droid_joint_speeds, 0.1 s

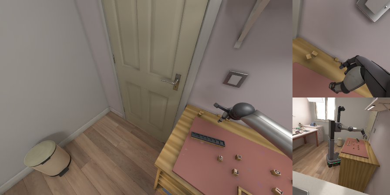R joints 119 82 57 94 -118 -61 74, 522 -450 954, 14 12 -98, 65 -76 0, 30, tips 12 11 105, 13 69 106, 5 37 62, -8 34 55. Torso joints 759. Base. Head 0 40. Camera 135 -3 1442, 77 0 -64, 0 -100 0

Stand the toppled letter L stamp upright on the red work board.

[-0.15, -0.18, -0.06, -0.30, -0.39, -0.09, 1.76, 0.70, 0.000, 0.000, 0.000, 0.000, -0.028, 0.002, 0.000, 0.000, 0.000, 0.000, 0.000, 0.000, 0.000, 0.000, 0.000, 0.00, 0.00, 0.00]
